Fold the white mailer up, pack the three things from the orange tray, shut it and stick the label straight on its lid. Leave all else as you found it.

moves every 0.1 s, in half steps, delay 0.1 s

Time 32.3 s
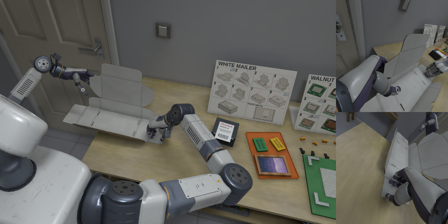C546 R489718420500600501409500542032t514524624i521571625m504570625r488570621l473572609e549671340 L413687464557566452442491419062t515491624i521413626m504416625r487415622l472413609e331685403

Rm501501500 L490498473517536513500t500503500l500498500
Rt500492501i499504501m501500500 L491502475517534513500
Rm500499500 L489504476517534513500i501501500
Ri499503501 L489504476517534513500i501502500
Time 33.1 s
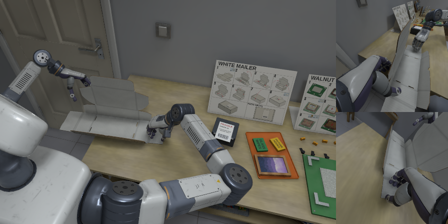C546 R489718420500600501409499541035t513520625i521571626m504569625r488570621l473572609e549671340 L406688453522585452413495451066t515494624i521413625m504412625r487412622l472411609e331680406

Rt503498501 L496514474524532508500
Rt504499501 L497516476525530506500i501497500
Rt504500500i500501500 L498518478525530503500
R503522498498500501500t504501500i500500501 L498520478525530503500
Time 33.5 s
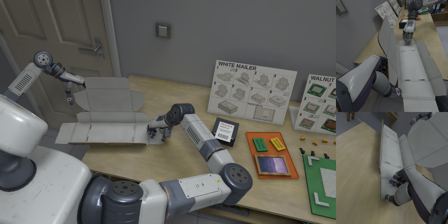C546 R490718420501600501409500542035t514520625i521572626m504569625r488570621l473572609e549671340 L405691449511592463405498467069t515495624i521411625m504411625r487410622l473412610e329680405

Rt504502500i500499500 L498522478527530504500i500498500
Rt504503500 L498526475527530504500
Rt504504500 L501532471527530504500
R502522499t504505500i500499500 L503540467527530502500
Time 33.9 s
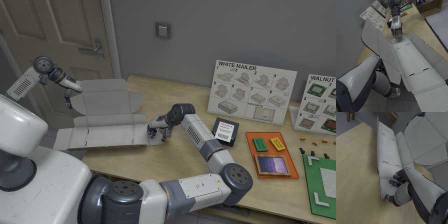C546 R490718420500600501409500541035t514520625i521571626m504569625r488570621l473572609e549671340 L404695445503598479401500487071t515496624i521409625m504411625r487410622l473412610e327681403

Ri500498500 L503538472523524502500i500501500
Rt504506500 L502524485
Rt505506499i499498500 L502508499503504501500i501502500
Rt505507499i499497500
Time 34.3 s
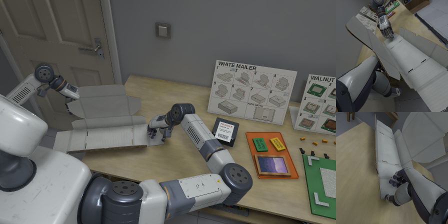C546 R490718420500600501409500541035t514521625i521571626m504569625r488570621l473572609e549671340 L404700441500600491400500500070t515496624i521410625m504411625r487410622l473412610e324684399

Rt505508499
L501502502
Rt505509499i499496500
Rt505510499i499496499 L500500504498498501500
Rt505511498 L501484516488490500500
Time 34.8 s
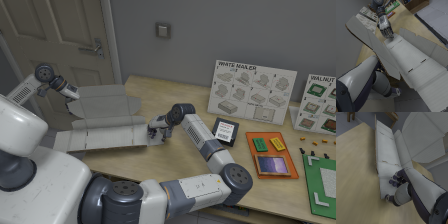C546 R490718420500600501409499541035t514520625i521571626m504569625r488570621l473572609e549671340 L404700441500600491400500500070t515496624i521410625m504411625r487410622l473412610e324684399

Rt506512498i499496499 L500468531478480500500t500499500i500502500r500502500l500498499
L503462538473472498500t500495500i500503500m500502500
L504468536472470497500t501490500i499506500m500503500
Rt505510499 L503476531472468497500t501500500i500501500m499500500l499497499
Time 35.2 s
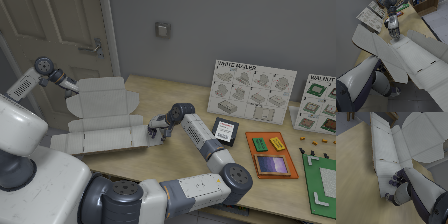C546 R490718420500600501409500541030t515523624i520568625m504569625r488570621l473572609e549671340 L404694446504597475401500483063t515491625i521414625m504412625r487412622l474414610e328681403

Ri500499500 L506480527472468497500t500503500i500499500m500501500
L506484527473468498500
Ri500500501 L506486527475470497500
Rt504510498 L507488529475470494500i500499500
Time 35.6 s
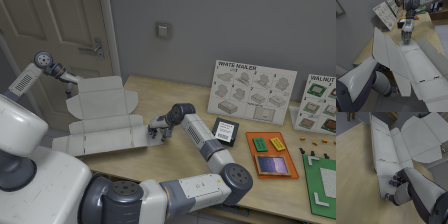C546 R490718420501600501409500541030t515524625i521568625m504569625r488570621l473572609e549671340 L405690450512591461406497465066t515494625i521413625m504413625r487412622l473414610e329680405

L509490530476468492500i500501500r500503500l499500499
Ri500501500 L511494529477466491500t500494500i500504500m500502500
Rt504511498 L513496527479466490500t501485500i500508500m500504500l499499499e495504496
Ri501502500 L514498529480466487500t502477498i500512500m500506500
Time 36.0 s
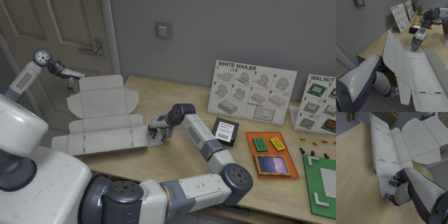C546 R490718420500600501409500541030t515524625i521568625m504569625r488570621l473572609e549671340 L408688455529582450417495444058t515489625i521417625m504415625r487415622l473417611e331681405

L513500532480464487500t500502500i500499500m500501500
L514502529480464487500t500511500i500495500
Ri500502500 L514502529481466488500t500517500
L516508537482466490500t501511499
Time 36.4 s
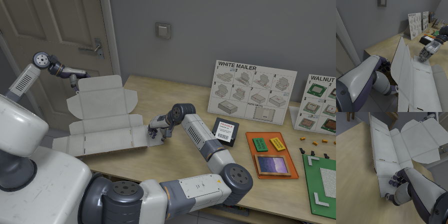C546 R490718420500600501409500542030t516524624i521568625m504569625r488570621l473572609e549671340 L410687460546573449430494429057t514488625i521417625m504416625r487415622l473417611e330682404

L519512549484466494500t501501500i500501500r500502500l499498498
Rt503510498i500502501 L523524566485466498500t501491500i500503500m500501500
L522532579487468501500t501483500i500507500m500503500
L503534579492474505500t501478498i500509499m500505499
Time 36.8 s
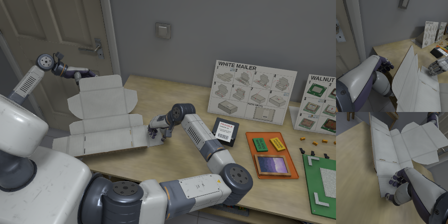C546 R490718420501600501409500542030t516524624i521569625m504569625r488570621l473572609e549671340 L415689470560565453448487416057t515489624i521418625m504416625r487416622l472416609e333684405

L475532568498482511500t500503500i500498500m500501500
Rt502510498 L439528553504492517500i500495500
L419526537508500521500
Ri500503501 L436516522508502516500
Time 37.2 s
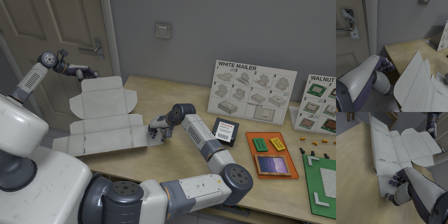C546 R490718420500600501409500541030t516524624i521569625m504569625r488570621l473572609e549671340 L408695482559569458458483411053t515486624i521419625m504418625r487417622l472415609e338681408

hold
hold
hold
Rt502510498
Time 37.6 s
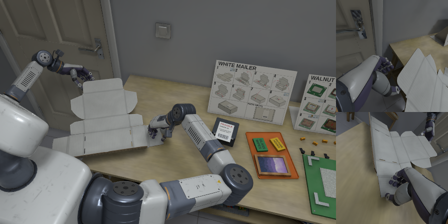C546 R490718420500600501409500542030t516524624i521569625m504569625r488570621l473572609e549671340 L402696484555573460458483411056t515489624i521418625m504418625r487417622l472415609e335679408

R494518499 L497506507
R496500498 L488514529496496498500
R496482500t502504499i500509501m501506500r500505500l500505500 L479522549494492494500
R496476505500512500500t499481501i500523499m500515500r500513501l500517500 L479522544489484490500
